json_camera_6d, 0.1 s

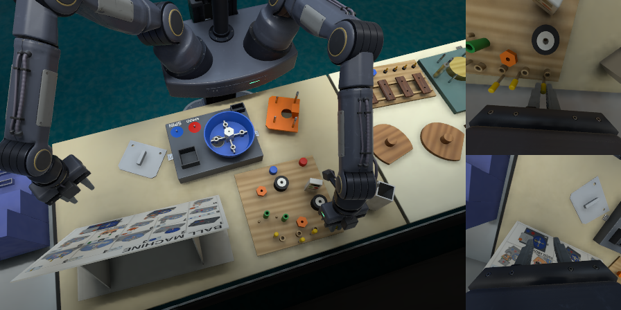R -390 95 760, 1 41 91, 71 -65 29, 41. L 291 203 842, 6 61 79, 96 -24 11, 11. Base. Camera 913, 0 -41 -91
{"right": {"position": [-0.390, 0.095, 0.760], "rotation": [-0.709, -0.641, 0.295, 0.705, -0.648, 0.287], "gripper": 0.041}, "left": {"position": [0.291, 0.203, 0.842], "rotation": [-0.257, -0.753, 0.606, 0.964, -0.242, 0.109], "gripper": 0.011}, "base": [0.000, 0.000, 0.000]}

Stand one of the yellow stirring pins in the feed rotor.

{"right": {"position": [-0.390, 0.095, 0.760], "rotation": [-0.709, -0.641, 0.295, 0.705, -0.648, 0.287], "gripper": 0.041}, "left": {"position": [0.291, 0.203, 0.841], "rotation": [-0.257, -0.752, 0.606, 0.964, -0.242, 0.109], "gripper": 0.000}, "base": [0.000, 0.000, 0.000]}
